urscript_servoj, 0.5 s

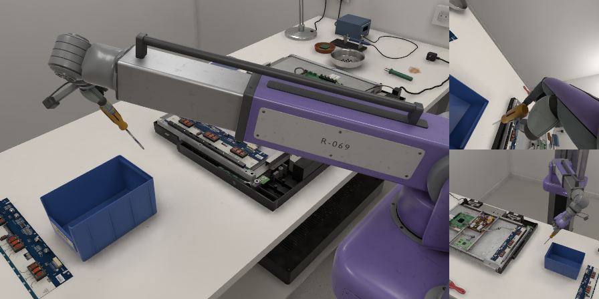R joints -30 100 197 -44 -83 33, 729 243 1123, -4 -44 -90, 98 -20 5, 3, tips 15 29 122, 16 61 122, 7 33 71, -7 29 65, -17 31 58. Torso joints 689. Camera -46 626 1596, 57 -56 -59, -71 -70 -2
servoj([-0.5320, 1.7443, 0.197, -0.7628, -1.4520, 0.5726])
rq_move(246)
set_thumb([0.015, 0.029, 0.122])
set_index([0.016, 0.061, 0.122])
set_middle([0.007, 0.033, 0.071])
set_ring([-0.007, 0.029, 0.065])
set_little([-0.017, 0.031, 0.058])
set_torso([0.689])

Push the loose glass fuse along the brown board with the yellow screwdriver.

servoj([-0.3294, 1.7904, 0.155, -0.6545, -1.3918, 0.7243])
rq_move(255)
set_thumb([0.020, 0.061, 0.107])
set_index([0.022, 0.028, 0.107])
set_ring([-0.008, 0.029, 0.064])
set_little([-0.016, 0.031, 0.058])
